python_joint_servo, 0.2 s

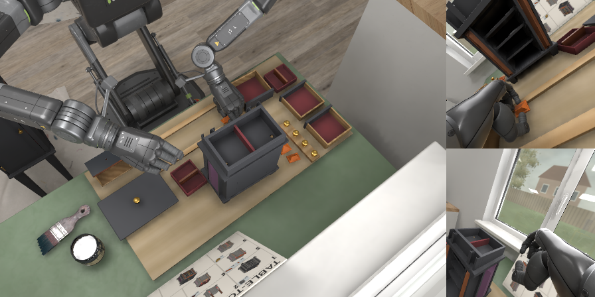R joints 109 58 -102 94 101 -19 15, 619 -190 1087, 35 50 -79, 80 29 53, 8, tips 17 29 106, 19 60 107, 6 44 68, -10 41 60, -20 38 55. L joints 93 23 -123 113 21 -75 117, 485 64 790, 23 0 -97, -97 -1 -23, 9, tips 17 -29 107, 18 -62 107, 6 -44 71, -10 -40 63, -21 -39 57. Torso joints 254. Base. Camera 967 -324 1887, -34 26 -90, 59 81 1
right.servo_j([1.906, 1.006, -1.772, 1.647, 1.761, -0.328, 0.260])
right.gripper.move(0.008)
right.move_thumb(0.017, 0.029, 0.106)
right.move_index(0.019, 0.060, 0.107)
right.move_middle(0.006, 0.044, 0.068)
right.move_ring(-0.010, 0.041, 0.060)
right.move_little(-0.020, 0.038, 0.055)
left.servo_j([1.623, 0.406, -2.154, 1.973, 0.373, -1.305, 2.042])
left.gripper.move(0.009)
left.move_thumb(0.017, -0.029, 0.107)
left.move_index(0.018, -0.062, 0.107)
left.move_middle(0.006, -0.044, 0.071)
left.move_ring(-0.010, -0.040, 0.063)
left.move_little(-0.021, -0.039, 0.057)
torso.move(0.254)
base.move(0.000, 0.000, 0.000)

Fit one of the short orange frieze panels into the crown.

right.move_thumb(0.017, 0.030, 0.106)
right.move_index(0.019, 0.059, 0.107)
right.move_little(-0.020, 0.039, 0.055)
left.servo_j([1.620, 0.405, -2.155, 1.970, 0.372, -1.307, 2.043])
left.gripper.move(0.000)
left.move_thumb(0.017, -0.031, 0.105)
left.move_index(0.019, -0.057, 0.106)
left.move_middle(0.006, -0.044, 0.070)
left.move_ring(-0.010, -0.040, 0.062)
left.move_little(-0.020, -0.039, 0.056)
